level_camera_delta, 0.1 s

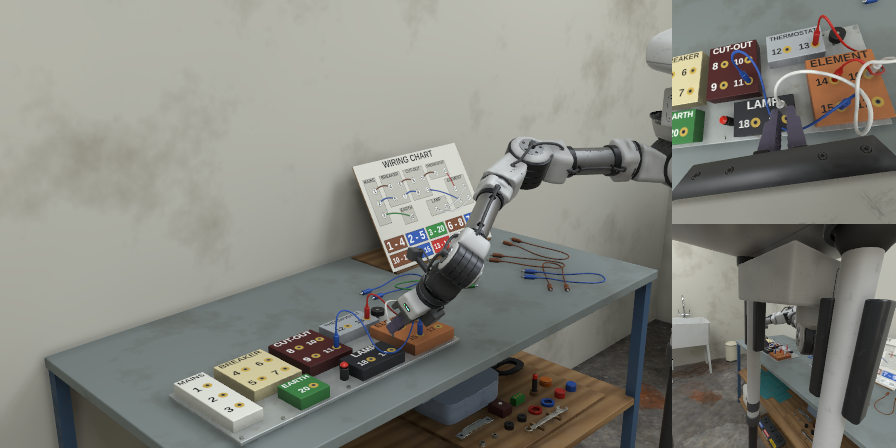R 106 679 1494, -49 73 48, 69 -1 72, 9. Base. Camera 772, -1 30 95, 100 2 0

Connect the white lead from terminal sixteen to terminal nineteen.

R500516501500500500491 B500500500
